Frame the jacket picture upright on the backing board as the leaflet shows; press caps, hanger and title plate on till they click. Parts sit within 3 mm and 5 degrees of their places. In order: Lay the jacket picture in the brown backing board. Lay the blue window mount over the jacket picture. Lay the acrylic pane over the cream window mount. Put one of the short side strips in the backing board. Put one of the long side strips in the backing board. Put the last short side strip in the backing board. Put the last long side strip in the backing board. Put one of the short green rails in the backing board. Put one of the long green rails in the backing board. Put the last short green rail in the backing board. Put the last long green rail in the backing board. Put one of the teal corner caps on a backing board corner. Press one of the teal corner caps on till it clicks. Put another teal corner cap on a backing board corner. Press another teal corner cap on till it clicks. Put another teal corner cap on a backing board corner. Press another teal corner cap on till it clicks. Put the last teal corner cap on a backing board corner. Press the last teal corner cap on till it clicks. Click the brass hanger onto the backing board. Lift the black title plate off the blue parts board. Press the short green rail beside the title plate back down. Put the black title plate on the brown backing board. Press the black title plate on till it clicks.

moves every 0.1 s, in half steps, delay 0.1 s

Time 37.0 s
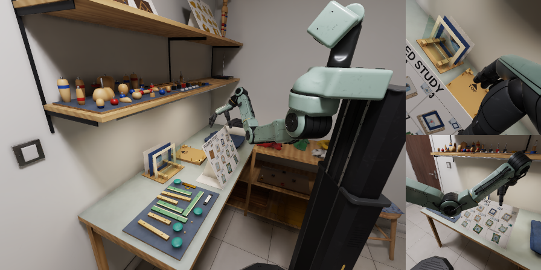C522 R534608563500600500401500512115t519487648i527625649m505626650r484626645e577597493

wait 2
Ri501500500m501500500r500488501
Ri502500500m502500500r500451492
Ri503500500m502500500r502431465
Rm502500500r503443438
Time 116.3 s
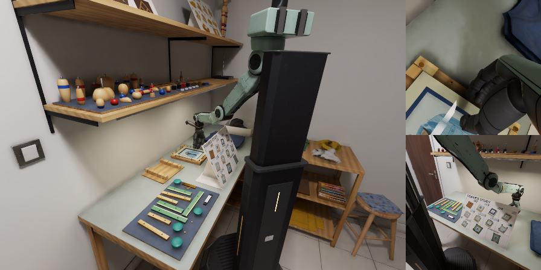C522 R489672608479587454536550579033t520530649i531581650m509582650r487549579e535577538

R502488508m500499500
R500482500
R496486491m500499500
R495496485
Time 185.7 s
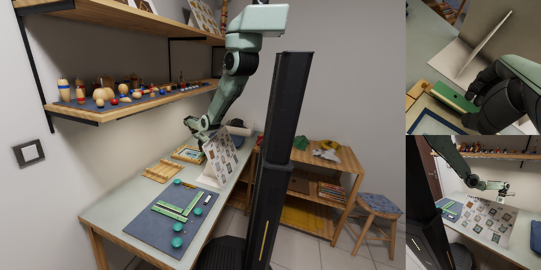C522 R506666576500600500591500459021t519534649i531575650m508574650r487551568e513585511

R506504498504498500500
R506504498
R502504498
R500504502
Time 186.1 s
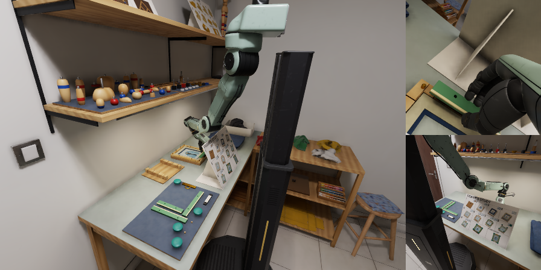C522 R507666576500600502592501460021t519534649i531575650m508574650r487551568e514586509

R500508502
R500508500
R500508498
R500508498
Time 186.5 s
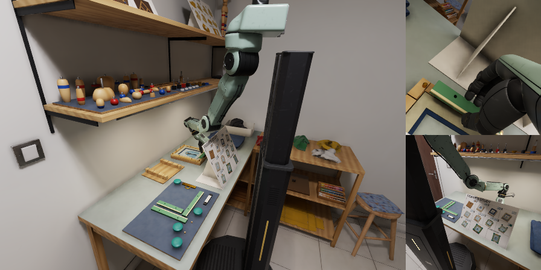C522 R507668576500600502592501460021t519534649i531575650m508574650r487551568e514586510

R500508500
R500508500
R500508500t500512497r500501500
R500506500
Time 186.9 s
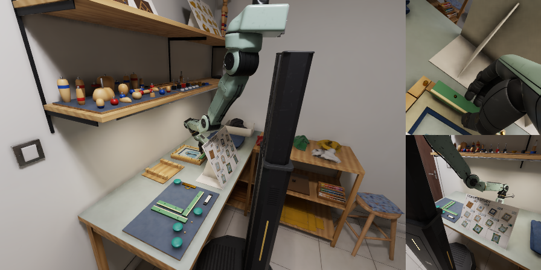C522 R507670576500600502592501460021t519534649i531575650m508574650r487551568e513585511

hold
hold
hold
R500504500t500506499i500497499m500497499
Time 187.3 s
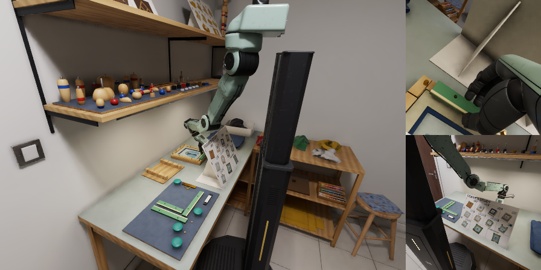C522 R507671576500600502592501460021t518534649i531574650m508575650r487552568e513585511

R500506500t501500500i500499500m500499500
Rt500499500i500501500m500501500
hold
Rt500500499i500501500m500501500
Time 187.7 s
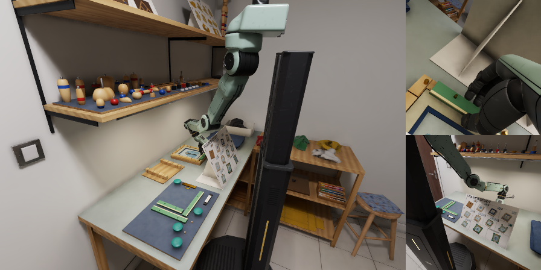C522 R507671576500600502592501460024t518532649i531576650m508576650r487552568e513585511

Rt500499500i500502500m500502500
R500494500t500495500i500505500m500505500r500500501
R500490500t500496500i500505500m500505500r500498505
R500484500t501499500i500504500m500504500r500499506
R500476498r500499506
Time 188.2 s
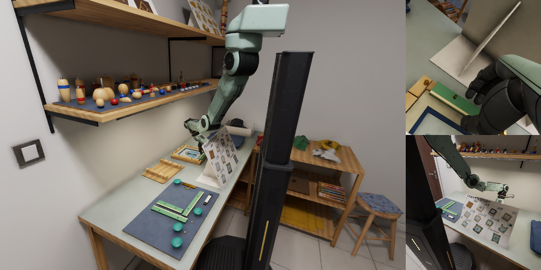C522 R507670576500600502592501460032t518529649i531580650m508580650r487551569e513585511

R500466498t501502500r500499506
R500462498r500498505
R500466500r500499504
R500474500
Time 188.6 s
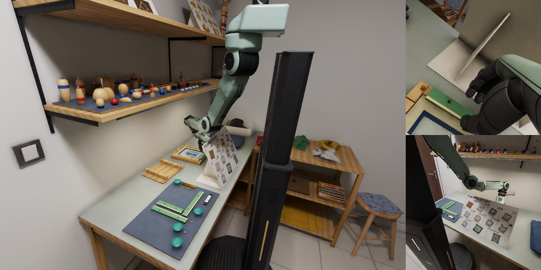C522 R507663576500600502592501460033t519530649i531582650m508582650r487549578e515587508

R500486500
hold
hold
hold
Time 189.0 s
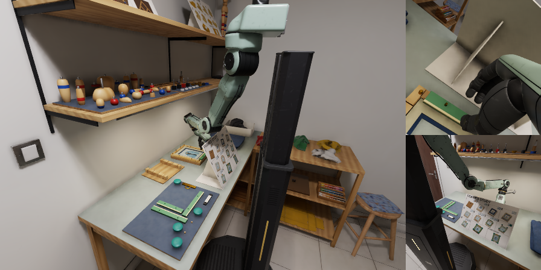C522 R507660576500600502592501460032t519530649i531582650m508582650r487549580e515587508

B500500503
B499500508
B497500515
B496500521
B495500527
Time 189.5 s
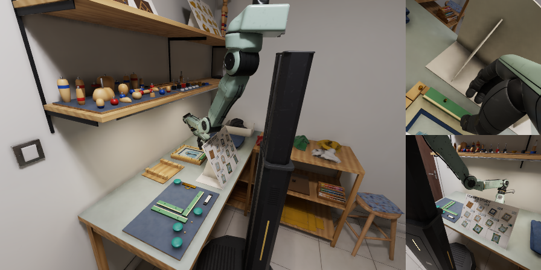C522 R505660575500600502593501462032t519530649i531582650m508582650r487549580e514587506

B494500532
R498500500 B493500537
B493500542
B492500547
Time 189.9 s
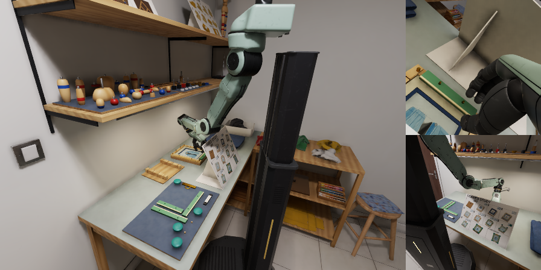C522 R496660568500600502596501472032t519530649i531582650m508582650r487549580e512587501

B491500551
R500500498 B490499555
B490499559
B490499561
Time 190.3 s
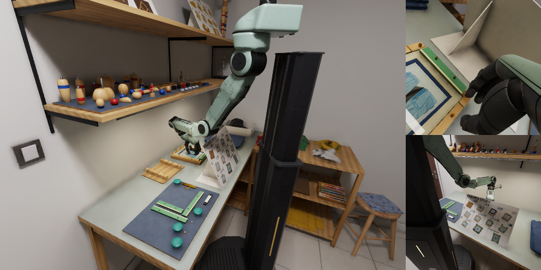C522 R482660556499600502599501487032t519530649i531582650m508582650r487549580e509587493

B489499563
R498500499 B488499565
B488499566
B489499567
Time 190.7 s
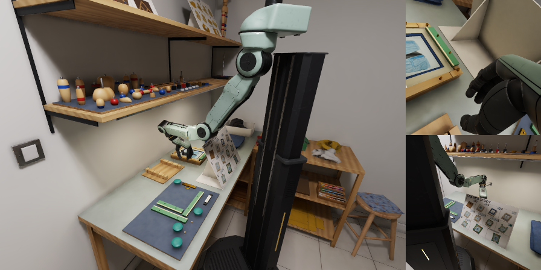C522 R469660538499600501600501507032t519530649i531582650m508582650r487549580e507587482

B489499568
B488499567
B488499567
B489499565
